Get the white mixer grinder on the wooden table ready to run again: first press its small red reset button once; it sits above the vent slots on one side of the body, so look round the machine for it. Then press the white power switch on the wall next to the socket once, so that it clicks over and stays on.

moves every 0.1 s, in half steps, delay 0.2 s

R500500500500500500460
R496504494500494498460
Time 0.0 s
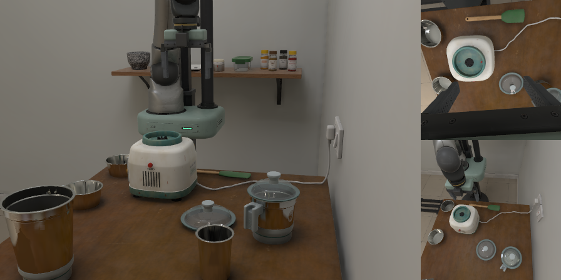C516 R483539547500600500597500477110e465462634

R490510486502486496460
R484520478504478496460
R477526470504470494460
R475528466504466492460
R473530466506466492500
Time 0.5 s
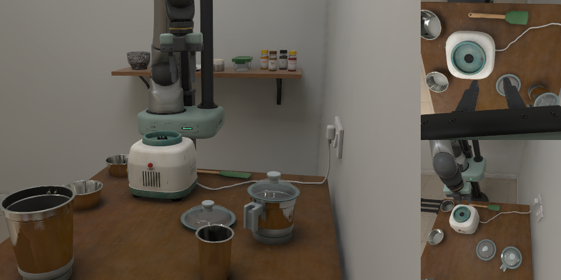C516 R480542544503600502599498490030e464463630

R473530466506466492500
R475530466504466490500
R475532468504464490500
R475534470506464492500
R477534470506466492500
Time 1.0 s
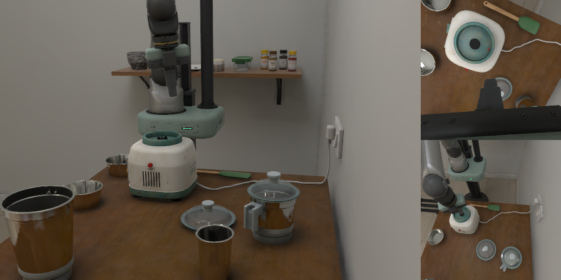C516 R473550534510599509597489523000e459471618

R478534472504466492500
R478536474504466492500
R480538474504466492500
R480540476504464492500
R482540478504464492500
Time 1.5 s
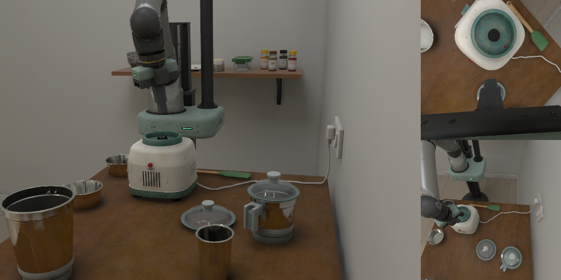C516 R467560526513598518582479553000e454482605

R482542478506466492500
R482544480506466492500
R484544482504466492500
R486546482504466492500
R486548484506466492500
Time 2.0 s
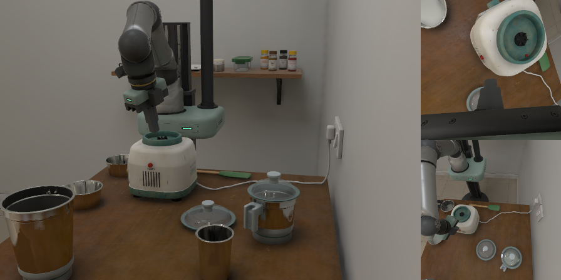C516 R462570521513596526560471574000e450496594

R486550486506464492500
R488544488504468492500
R490536490502474494500
R494522494502484496500
hold
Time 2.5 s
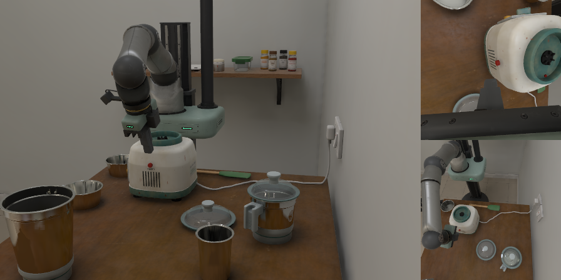C516 R458584516510593535528463589000e449514585

R500502498
hold
hold
R496514506
R492534514
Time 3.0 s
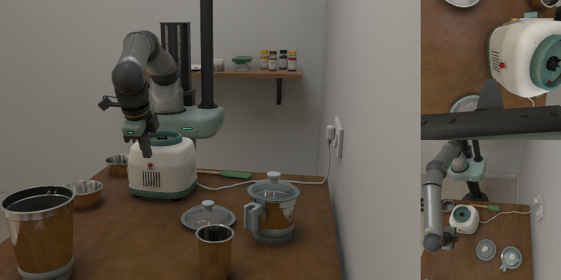C516 R457586516510593536524462590000e449519584

R488546520500502500500
R490548526
R494536528500502500500
R500518528
R504506526
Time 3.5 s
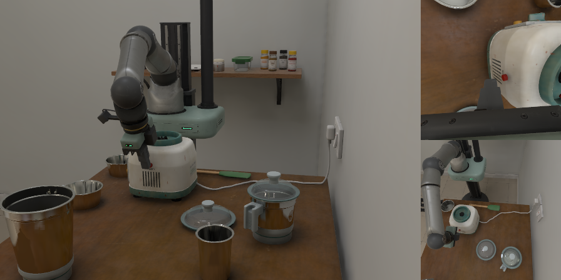C516 R455596521510593537524462589000e446515585

R506500520
R504500514
R502500508500500500500
hold
R502500504
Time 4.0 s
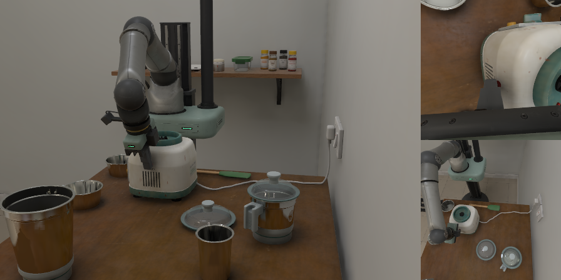C516 R456597526510593536525463589000e445508588

hold
R500498496
R496496480
R504482474502504498500
R518464478502512496500
R536444479504522494500
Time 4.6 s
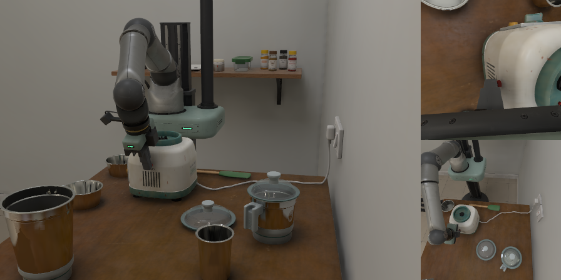C516 R456597525510593536525463589000e445510587

R552426475506530492500
R566426479508534490500
R574438489508534488500
R582452497506534488500
R588464502506536488500
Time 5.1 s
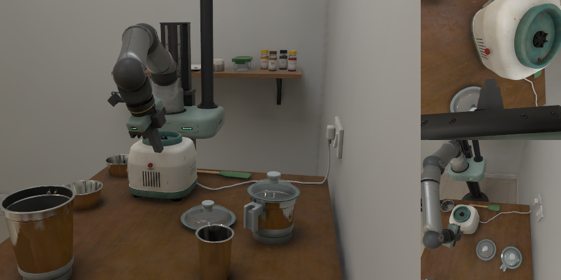C516 R465583518522591536539458582000e448513586

R592474508508536488500
R596484512508536488500
R602490516506536488500
R604496520506536488500
R604502522506534488500
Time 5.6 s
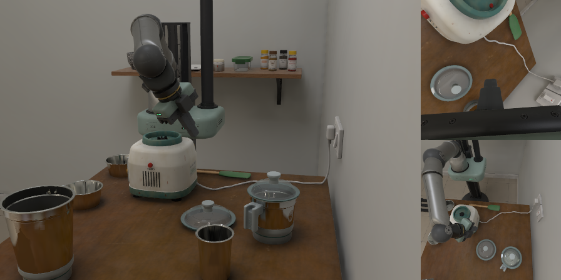C516 R492572519545584530560447559000e452505589

R604508524506534490500
R607510528506534490500
R607514528506534488500
R605516528506534488500
R603516528506534490500
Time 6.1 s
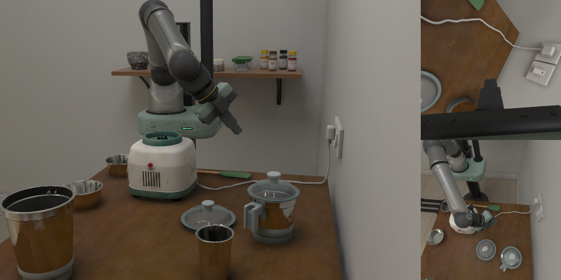C516 R521573526561577517570437534000e457494595

R605514528506534490500
R603516528504534490500
R603516528504534490500e538494509
R603516528506534490500e540500507
R592514524506530490500e534506501
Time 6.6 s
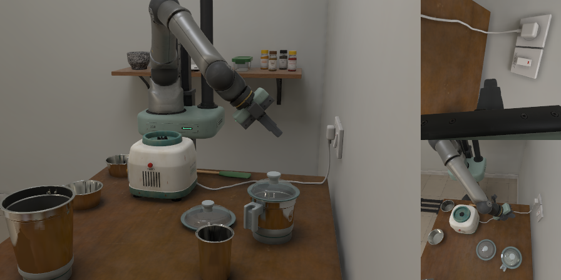C516 R550577534572570499570429506000e465490599

R574512519504524492500
R548506513502514494500
R518504506500506498500
R502500500
hold
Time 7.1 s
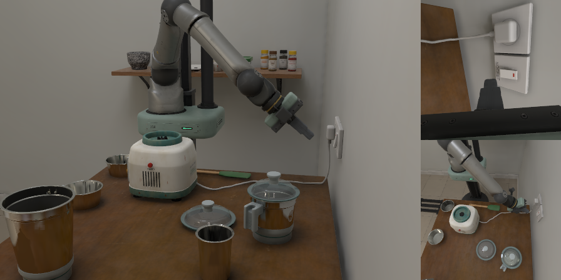C516 R572581540575565484563424486000e474491600

hold
R508510494
R520524488
R532528483
R542520483
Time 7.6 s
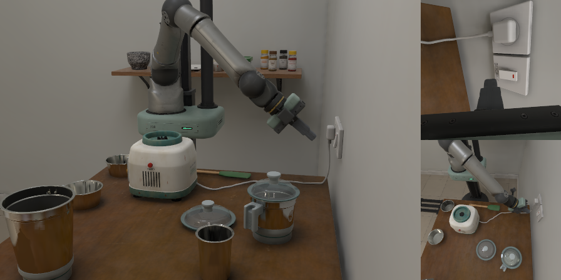C516 R574582539575564483563424486000e475492599

R540514485
R532506489
R524500494
R522500498
R514500498
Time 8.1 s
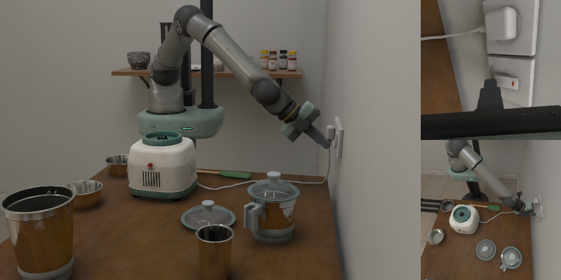C516 R583587535575565483563424486000e484500597

R506498498
R490498502
R468498507
R446494511
R432488515
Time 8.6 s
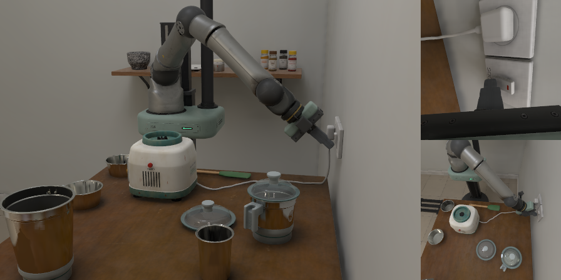C516 R584587535575565483563424486000e486500597

R446488513
R476494506
hold
hold
R496500500500500500540
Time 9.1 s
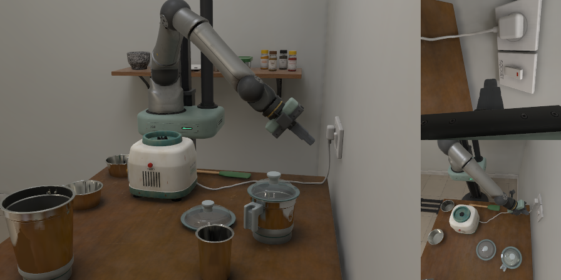C516 R572584538575564483563423486000e473495597

R480490504500500500540
R460478509500500500540
R440466513500500500540
R426460517500500500540
R428462517500500500540
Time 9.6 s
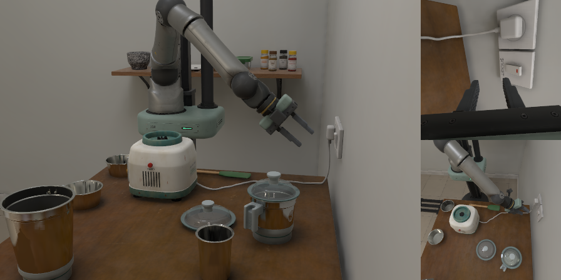C516 R566581539575564483563423486054e470492598

R442470513500500500530
R468482509
hold
hold
hold
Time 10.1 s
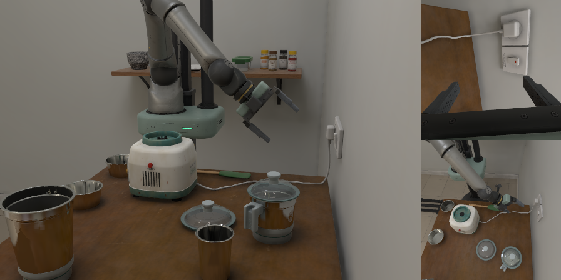C516 R552573543575564483563423486110e457482605

hold
hold
hold
hold
hold
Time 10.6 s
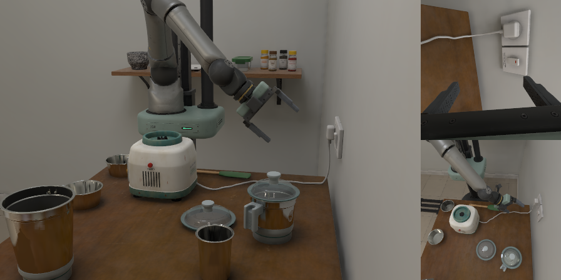C516 R552573543575564483563423486110e457482605

hold
hold
hold
hold
hold
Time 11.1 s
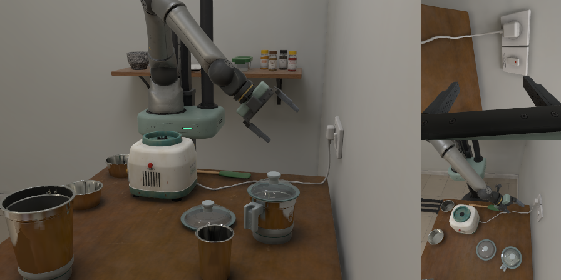C516 R552573543575564483563423486110e457482605

done
